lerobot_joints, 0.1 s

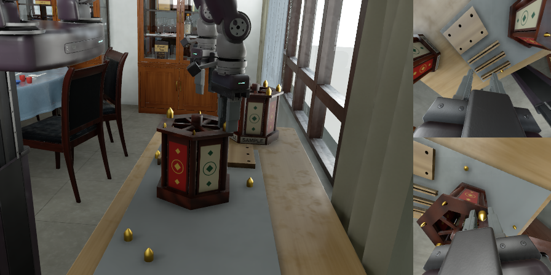R joints -16 54 9 87 -1 29 -14, 497 -62 209, 1 0 -100, 51 -86 1, 27. L joints 5 24 44 89 1 24 -50, 424 220 232, -1 -1 -100, -70 -71 1, 40. Torso joints 954. Base. Camera 497 -927 471, -5 94 -32, 100 7 4
{"right_j1.pos": -16.4, "right_j2.pos": 54.3, "right_j3.pos": 8.6, "right_j4.pos": 87.3, "right_j5.pos": -0.6, "right_j6.pos": 29.2, "right_j7.pos": -13.8, "right_grip.pos": 29, "left_j1.pos": 5.1, "left_j2.pos": 23.9, "left_j3.pos": 43.6, "left_j4.pos": 89.0, "left_j5.pos": 0.7, "left_j6.pos": 23.8, "left_j7.pos": -50.3, "left_grip.pos": 43, "t1.pos": 953.6, "forward.pos": 0.0, "left.pos": 0.0, "turn_left.pos": 0.0}

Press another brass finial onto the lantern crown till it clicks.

{"right_j1.pos": -16.5, "right_j2.pos": 54.3, "right_j3.pos": 8.6, "right_j4.pos": 87.2, "right_j5.pos": -0.6, "right_j6.pos": 29.3, "right_j7.pos": -13.6, "right_grip.pos": 34, "left_j1.pos": 5.1, "left_j2.pos": 23.9, "left_j3.pos": 43.6, "left_j4.pos": 89.0, "left_j5.pos": 0.7, "left_j6.pos": 23.8, "left_j7.pos": -50.4, "left_grip.pos": 43, "t1.pos": 953.6, "forward.pos": 0.0, "left.pos": 0.1, "turn_left.pos": 0.0}
